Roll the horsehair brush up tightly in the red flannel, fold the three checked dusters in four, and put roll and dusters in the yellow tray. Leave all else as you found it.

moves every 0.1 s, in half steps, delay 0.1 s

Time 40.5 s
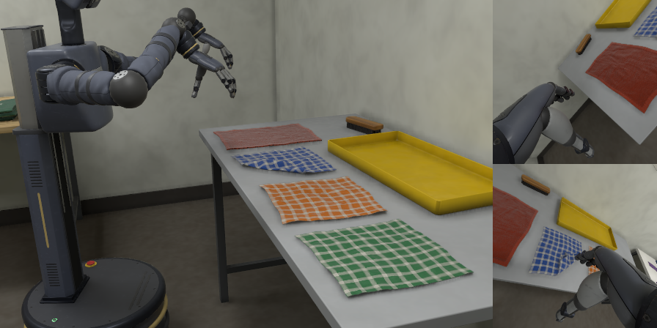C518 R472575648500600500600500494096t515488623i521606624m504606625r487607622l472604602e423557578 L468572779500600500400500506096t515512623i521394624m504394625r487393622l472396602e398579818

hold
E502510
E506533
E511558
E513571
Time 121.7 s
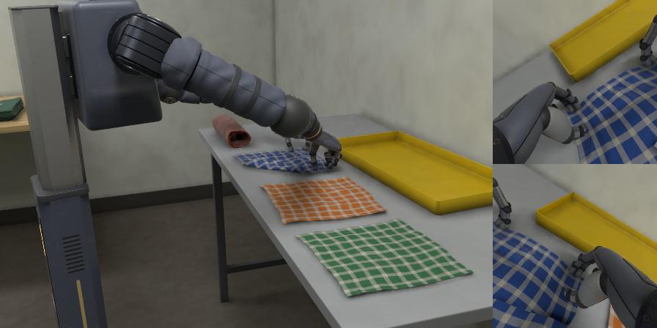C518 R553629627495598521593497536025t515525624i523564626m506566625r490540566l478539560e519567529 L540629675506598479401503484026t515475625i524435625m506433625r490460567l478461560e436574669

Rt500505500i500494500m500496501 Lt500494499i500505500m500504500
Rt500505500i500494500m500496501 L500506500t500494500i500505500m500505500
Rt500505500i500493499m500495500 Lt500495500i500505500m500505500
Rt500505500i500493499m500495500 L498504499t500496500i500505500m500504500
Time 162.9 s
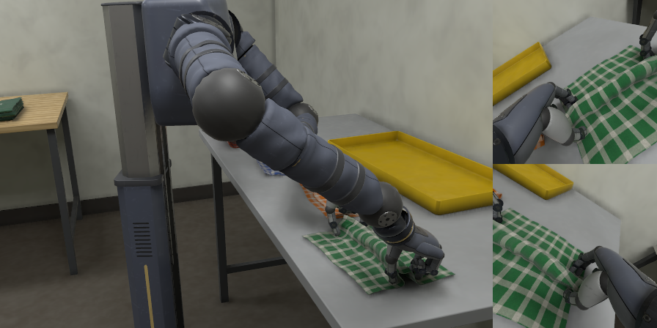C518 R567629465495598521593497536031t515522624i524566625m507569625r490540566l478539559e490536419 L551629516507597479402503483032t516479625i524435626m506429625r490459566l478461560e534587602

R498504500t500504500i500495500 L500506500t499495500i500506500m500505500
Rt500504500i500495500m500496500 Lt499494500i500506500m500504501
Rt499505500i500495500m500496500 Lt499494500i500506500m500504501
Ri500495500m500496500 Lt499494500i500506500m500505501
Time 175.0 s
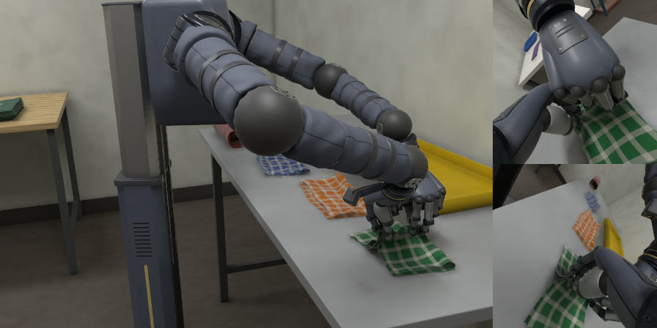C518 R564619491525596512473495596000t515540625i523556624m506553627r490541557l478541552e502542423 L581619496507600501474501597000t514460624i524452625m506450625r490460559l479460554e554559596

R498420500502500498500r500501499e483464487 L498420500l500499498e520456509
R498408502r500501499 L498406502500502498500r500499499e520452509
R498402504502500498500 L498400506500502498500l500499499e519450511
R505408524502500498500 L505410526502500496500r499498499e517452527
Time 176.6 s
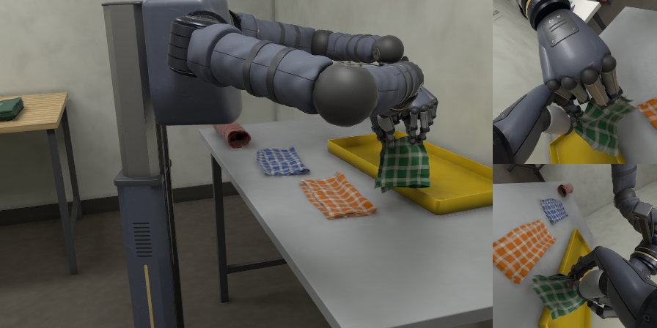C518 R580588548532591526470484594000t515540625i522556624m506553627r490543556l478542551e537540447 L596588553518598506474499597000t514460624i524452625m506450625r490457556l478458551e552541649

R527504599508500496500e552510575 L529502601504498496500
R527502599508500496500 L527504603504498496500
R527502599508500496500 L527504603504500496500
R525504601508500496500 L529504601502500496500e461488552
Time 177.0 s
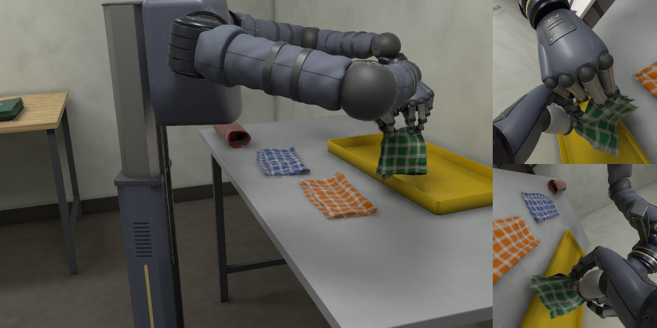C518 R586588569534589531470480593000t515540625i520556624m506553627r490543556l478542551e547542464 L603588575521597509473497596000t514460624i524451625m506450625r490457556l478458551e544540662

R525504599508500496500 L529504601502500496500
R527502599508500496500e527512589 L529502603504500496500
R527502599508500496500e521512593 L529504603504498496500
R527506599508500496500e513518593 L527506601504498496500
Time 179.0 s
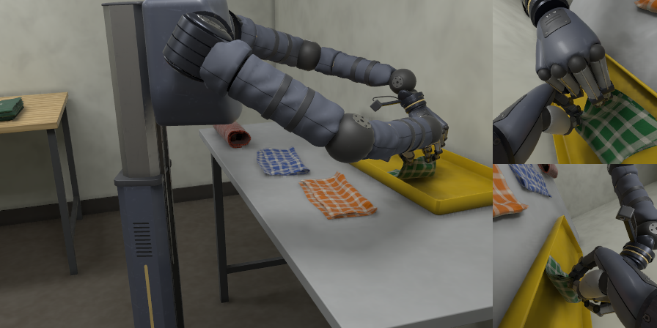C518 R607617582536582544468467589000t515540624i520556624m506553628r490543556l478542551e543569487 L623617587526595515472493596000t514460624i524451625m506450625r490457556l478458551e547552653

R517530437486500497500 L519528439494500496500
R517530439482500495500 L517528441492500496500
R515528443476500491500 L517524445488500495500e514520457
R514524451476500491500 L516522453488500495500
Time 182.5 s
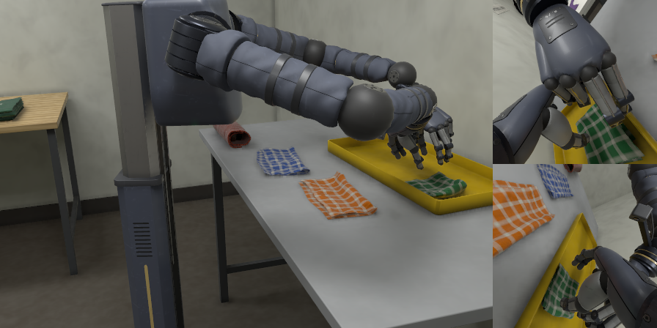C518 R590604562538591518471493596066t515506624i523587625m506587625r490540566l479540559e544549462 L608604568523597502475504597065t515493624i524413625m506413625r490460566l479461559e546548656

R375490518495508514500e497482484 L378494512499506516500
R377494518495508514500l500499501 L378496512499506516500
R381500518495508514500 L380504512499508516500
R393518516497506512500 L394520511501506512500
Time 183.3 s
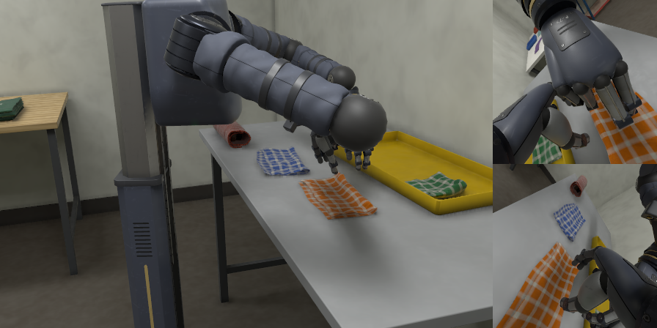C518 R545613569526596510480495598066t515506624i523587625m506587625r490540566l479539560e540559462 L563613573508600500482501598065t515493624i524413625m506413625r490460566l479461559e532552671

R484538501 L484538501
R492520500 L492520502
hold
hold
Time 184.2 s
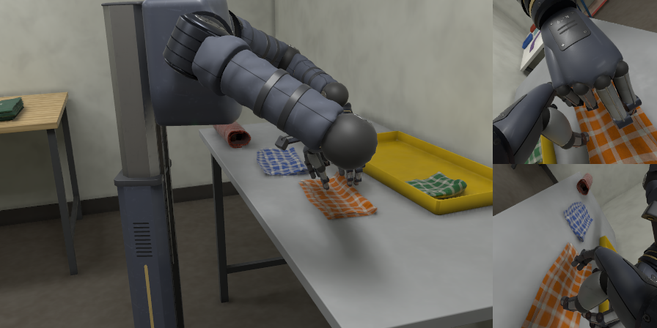C518 R543621570526596509483495598057t515510624i523582625m506583626r490540566l479539560e537566464 L561621573507600500484501599057t515489624i524417625m506417625r490460566l479461559e531555670

R503538510500508500500i500495500m500495500 L504538504500508500500t500496500i500505500m500505500
R500532504t500504500i500495500m500495500 L502532502t500496500i500505500m500505500
R500524500t500504500i500495500m500495500 L500524500t500496500i500505500m500505500
R500514500t500504500i500496500m500495500 L498514500t500496500i500505500m500505500
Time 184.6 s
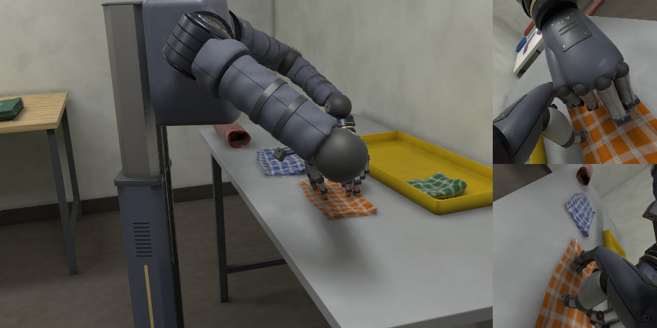C518 R543629571526596508487495599047t515515624i523576625m506577626r490540566l479539560e535571465 L562629574507600500489501599047t515485624i524423625m506423625r490460566l479461559e531557669

Rt500504500i500496500m500494500 Lt500496500i500505500m500505500
Rt501504500i500496500m500494500 Lt500496500i500505500m500505500
Rt501505500i500496500m500494500 Lt500496500i500505500m500505500
Rt501505500i500496500m500494500 Lt500496500i500506500m500505500
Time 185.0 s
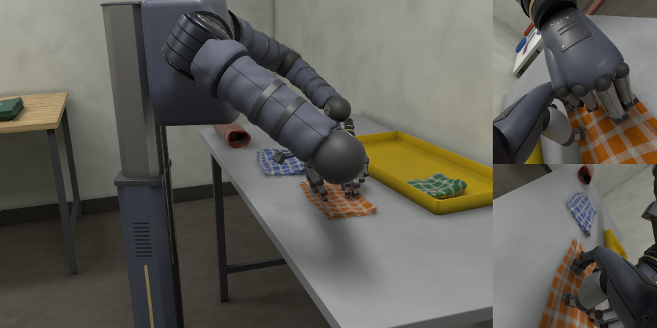C518 R543629572526596508487495599039t514517624i523572625m506570626r490540566l479539560e535571466 L561629574507600499489501599037t515481624i524428625m506429625r490460566l479461559e531557669

Rt501505500i500496500m500494500 Lt500496500m500505500
Rt501505500i500496500m500494500 Lt500495500i500506500m500505500
Rt501505500i500495500m500494500 Lt500495500i500506500m500505500
Rt501506500m500494500 Lt500495500i500506500m500505500
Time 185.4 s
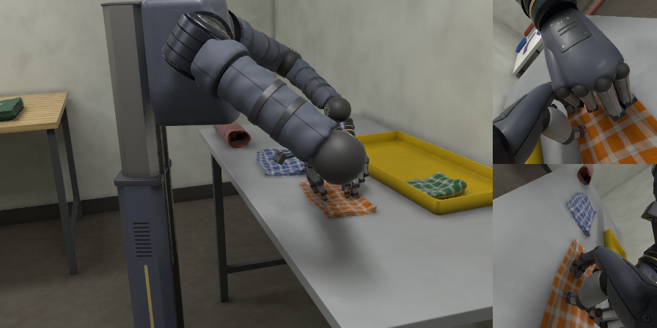C518 R543629572526596508487495599030t514521624i523569625m506562626r490540566l479539560e535571466 L561629574507600499489501599027t515476625i524433626m506435626r490460566l479461559e531557669

Rt501506500i500495500m500494500 Lt500495500i500506500m500506500
Rt501506500i500495500m500494500 Lt500494500i500506500m500506500
Rt501507500i500494500m500493499 Lt500494500i500506500m500505500
Rt501507500i500493500m500493499 L500506502t500494500i500507500m500505500
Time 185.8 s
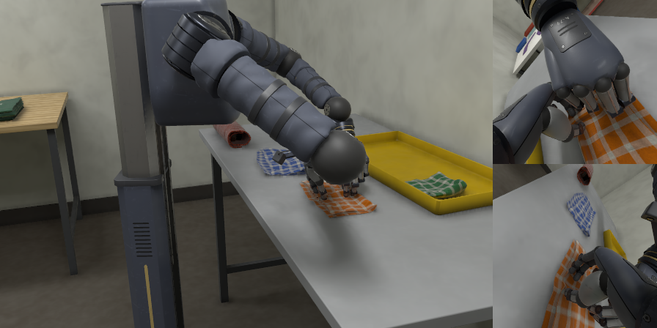C518 R543629572526596509487494599020t514526625i523565626m507556626r490540566l479539560e535571466 L561629574507600499489501599014t515470625i524441626m506442626r490460566l479461559e531557669

Rt501507500i500493500m500493499 Lt500494500i499507500m500505500
Rt501508499i500493499m500493499 Lt500494499i499507499m500505499
R502508496t501508499i500496499 L500506504t500493499i499508498m500506499
Rt501507499i500498499 Lt500492499i500503499m500506499
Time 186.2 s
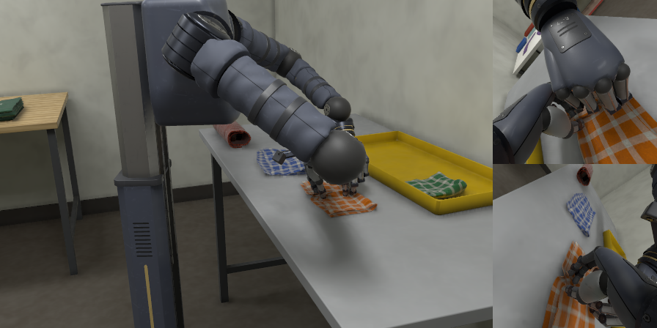C518 R543629572526596509487494599007t514533625i523559626m507549626r490540566l479539560e535571465 L561629573507600499489501599005t516467625i524447626m506447625r490460566l479461559e531557669

Rt501506500 Lt499495499
Rt501506500 Li499503499m500501499
R502504496t501506500 L500504504t501479493i497510497m499508496r500500498l500500499
R502490498t501507499 L500488504t503465484i495518492m499515491r500500497l500500497
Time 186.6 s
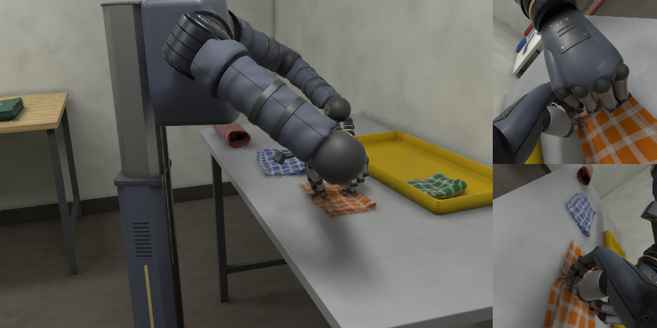C518 R543629572526596509487495599003t514536625i523559625m507549626r490540566l479539560e535571465 L561629573507600500489501599004t515467625i524447626m506448625r490460566l479461559e531557669

R502474498t501508499 L500472504t506457476i494522489m498520488
R500464500t501508499 L502462502i494522489r500500497l501499497
R498464500 L500464500r500500497
R500478500t500506499m499497499e510484499 L498478498t504459477l501499498
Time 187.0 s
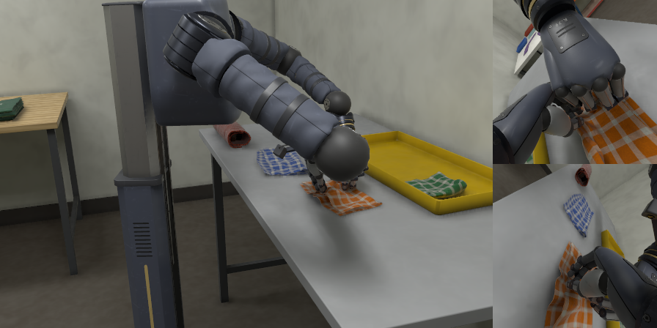C518 R543624572526596508487495599000t515541625i523558625m507550626r490540566l479539560e536568465 L561623574507600500489501599000t517463624i524448626m506451625r490460562l479460556e531554670

Rt501516494i499493498m498490495r500500499l500501499 Lm498519488r500500497l500500498
R500500500t503530484i498485494m497483489r500500497l501500497 L502500500l500500498
Rt505540475i497481491m497477485l501500497 Li493522489r500499497l500500498
Rt504535477m497481487r500500497l501500497 Ll500499498
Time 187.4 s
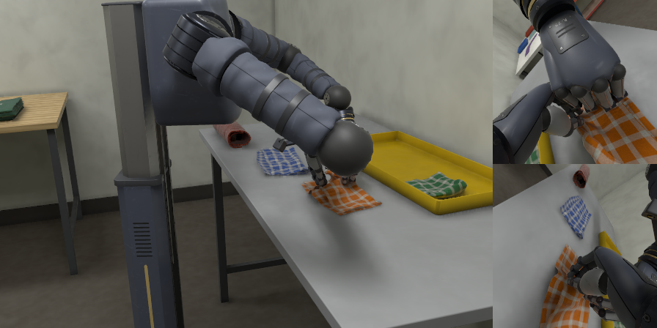C518 R544622571526596508487495599000t516552621i526555624m505539621r490540564l479539558e537567465 L561622574507600500489501599000t517463625i524449626m506451625r490460559l479460553e531554670

Rt504530480i494484492m498489493r500500497l501500497 Lr500499498
Rt502515489i495493497m499495497r500500497 Lt504458476r500499498l500499499
Rt502510493m500497499l500500498 Ll500499499
R504498500500500502500t503502499i500498499m500504502 L502506500r499499499
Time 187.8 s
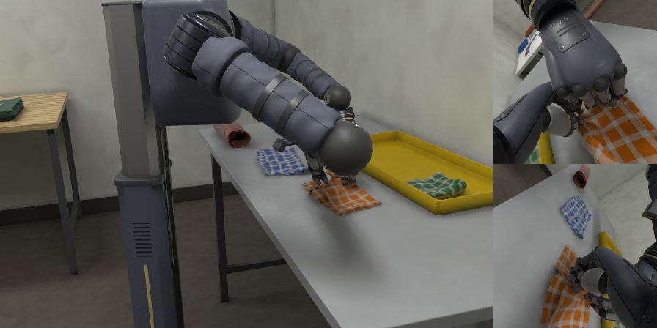C518 R543622571526596508487495599000t515568612i522548621m504532616r491540561l480539555e537567465 L561622574507600500489501599000t517463625i525449626m506451625r490459557l478459551e531554670

R508496502498500504500t499476510i503514503m501525508r500500502l500500501 L508514502500500504500r499499499
R510494503498500504500t498451514i504529504m502547510 L512520501500500506500
R510492503498500506500t496443514i503536502m501550508r499501505l500501504 L512520501500500506500
R512492501498500506500i503534502m499543507l500500503 L510520501500500506500r500499500
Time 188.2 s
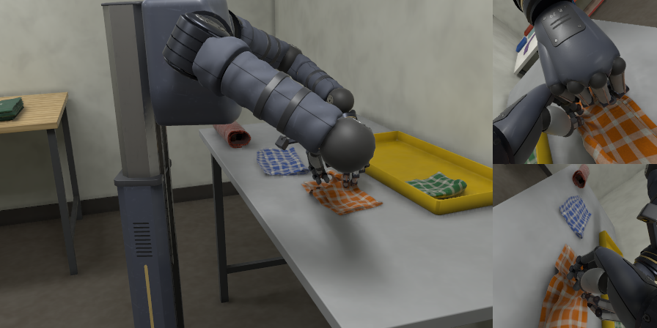C518 R545621572523597507487496599000t517562615i525557623m505549620r491540562l479539556e539564466 L563625574504600500489500599000t517463625i525449626m506451625r490458556l478458551e532555669

R510494501498500506500t497462503i500519499m499522500l500500503 L512520503500500506500
R506496502t500485499i499506500 L510514501500500504500
R504498500i498502501r500500501l500500501 L504506500500500502500
Rt501498499m501501500
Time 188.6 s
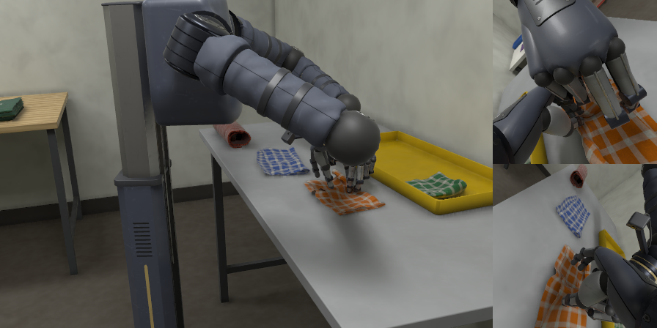C518 R547620572520598506488496599065t513507626i526587624m504587625r490540565l479539559e541563467 L565628575500600500489500599000t517463625i525449626m506451625r490457556l478458551e533556667

R500500500t501500499
hold
Ri499500500
Rt501497499i499497500m501499500
R506518502498500502500t501501499i499494500m501495500 L500500502498500506500
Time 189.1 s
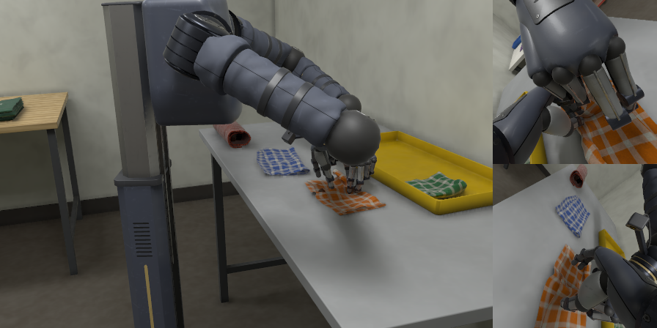C518 R547620572520598506488496599066t514506625i524587625m506587625r490540566l478539559e541563467 L565628575500600500489500599000t517463625i525449626m506451625r490457556l478458551e533556667

R514540505t501502500m501495501 L502500502497500512500
R514548505t501505500i500494501m500495501 L504500500495500516500
R506542504t500505500i500495500m500495500 L504500500495500516500
R502526500t500504500i500495500m500495500 L502500502497500510500e506498496
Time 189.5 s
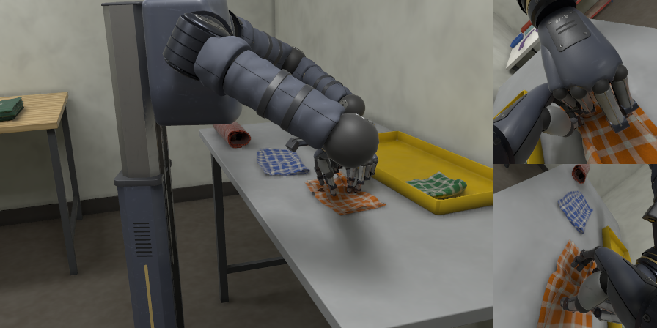C518 R549628573519598505488497599057t515509625i524580626m506581625r490540566l478539559e540566469 L565628575491600497489501599000t517463625i525449626m506451625r490457556l478458551e534556666

Rt500504500i500495500m500495500
Rt500505500i500495500m500495500 L500500500
Rt501505500i500495500m500495500
Rt501505500i500495500m500495500 L500500500500500502500
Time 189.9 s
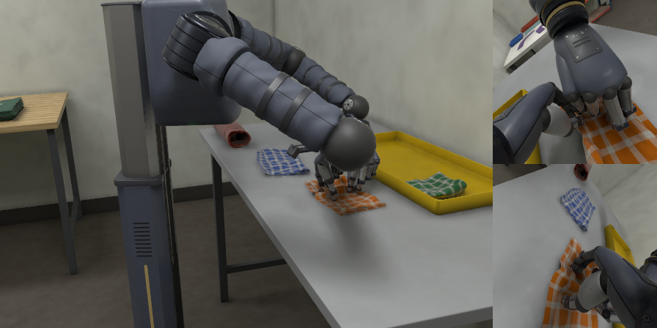C518 R549629573519598505488497599048t514512624i524575625m506575625r490540566l478539559e540566469 L565628575488599496489502599000t517463625i525449626m506451625r490457556l478458551e535556666

R500504500t501505500i500495500m500495500
Rt501506500i500495500m500495500
Ri500495500m500495500
Rt501506500i500494500m500495500
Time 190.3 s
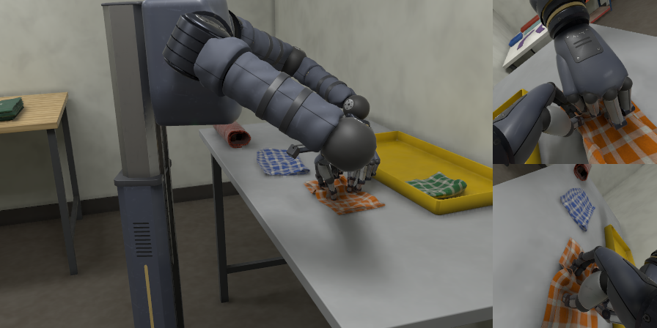C518 R549629573519598506488497599039t514515624i524570626m506569625r490540566l478539559e540566469 L565628575487599497489502599000t517463625i525449626m506451625r490457556l478458551e535556666

Rt501506500i500494500m500495500
Rt501506500i500494500m500495500
Rt501506500i500494500m500495500
Rt501506500i500493500m500495500
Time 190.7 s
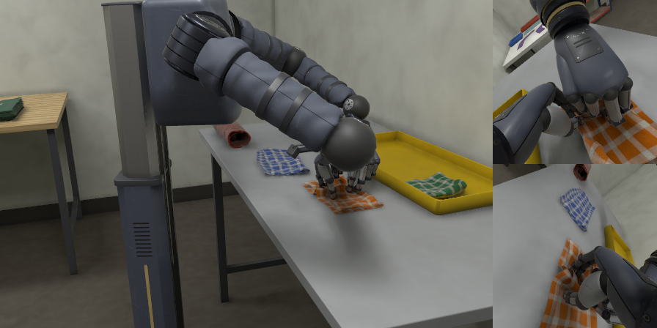C518 R549629573519598506488496599026t515521624i524563626m506562625r490540566l478539559e540566469 L565628575487599497489502599000t517463625i525449626m506451625r490457556l478458551e535556666

Rt500506500i500493500m500495500
Rt500506500i500493499m500495500
Rt500506500i500492499m500495500
Rt500506500i500493500m500495500
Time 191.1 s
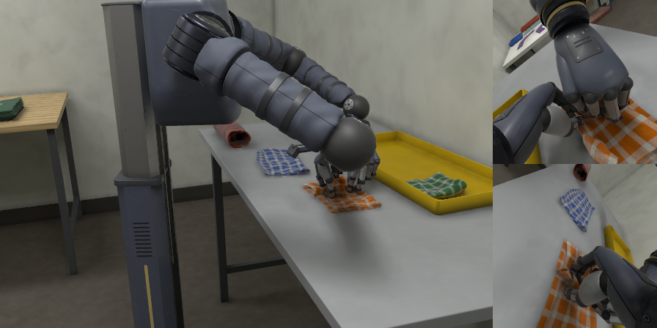C518 R549629573519598506488496599015t515527625i524556626m506556625r490540566l478539559e540566469 L565628575487599496489502599000t517463625i525449626m506451625r490457556l478458551e535556666

Rt500506500i500494500m500495500
Rt500506500i499494499m500494500
Rt500507500m500494500
Rt501508499i499497499
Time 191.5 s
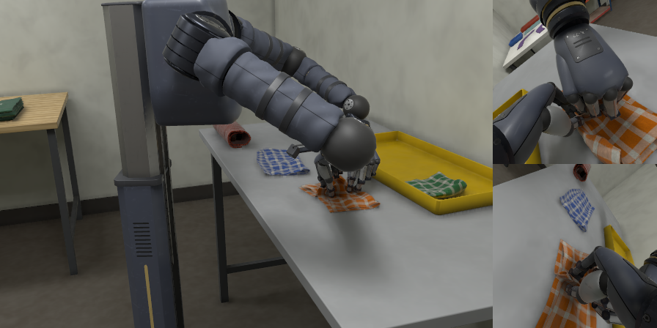C518 R549629573519598506488496599003t514532625i524550626m506550626r490540566l478539559e540566469 L565628575487599496489502599000t517463625i525449626m506451625r490457556l478458551e535556666

Rt501506499i499497499m500497499
Rt503523492i496488495m498489494r500500498l501500499
Rt505537483i494481491m497483489r500500497l501500497
R500494496t507544476i492477488m498478485 L500492500502500498500
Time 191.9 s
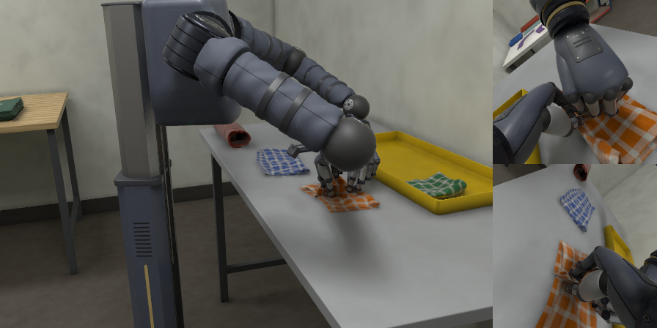C518 R549629573519598506488496599000t513534625i523550625m503549626r490540565l479539558e540566469 L565628575487599496489502599000t517463625i525449626m506451625r490457556l478458551e535556666

R500476496500500498500r500500497l501500497 L500478500502500494500
R500464498502500496500r500500497 L500470500502500492500
R498462500502500496500l501500498 L500470500502500492500
R498474500t507544476i492480489r500500497l500500498 L500480500502500494500
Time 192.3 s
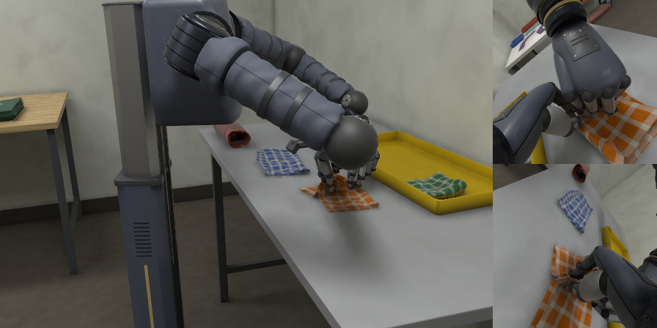C518 R549624573521598506488496599000t514534625i524548625m507550627r490540561l479539555e540564468 L565623575492600498489501599000t517463625i525449626m506451625r490457556l478458551e534553668

Rl500500498
Rr500501497l500500498
Rl500501498
Rr500501498
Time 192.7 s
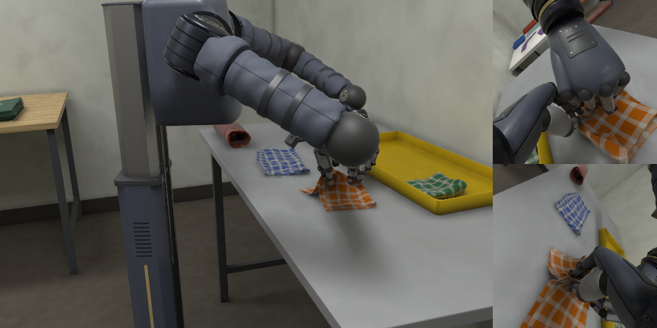C518 R549622573521598506488496599000t514534625i524548625m507550627r490541558l479540552e541564468 L565622575493600498489501599000t517463625i525449626m506451625r490457556l478458551e534552668

R498498500r500501498 L500498500
R498482500500500498500l500501499 L500482500500500498500
R500460500r500501499 L500460500502500494500
R498436498502500496500r500502499l500501499 L500436500502500492500
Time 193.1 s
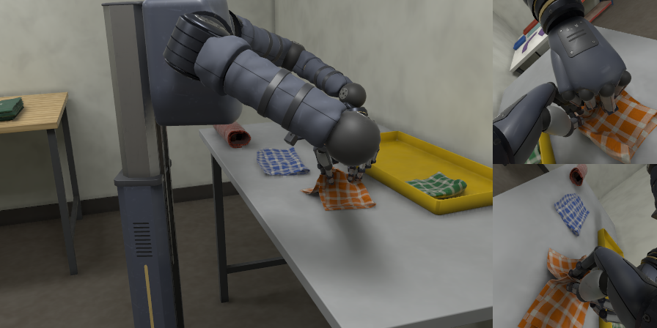C518 R549618573522597506488496599000t514534625i524548625m507550627r490542556l478541551e541562467 L566618575496600499489501599000t517463625i525449626m506451625r490457556l478458551e534550669

R498416498502500494500e518458491 L498416500501500490500
R498406500502500494500e522450495 L500404502501500486500e497454518
R502402502502500494500e520448499 L502402504501500484500e497454518
R519412515504498494500e520452509 L519414519501498486500e493458518
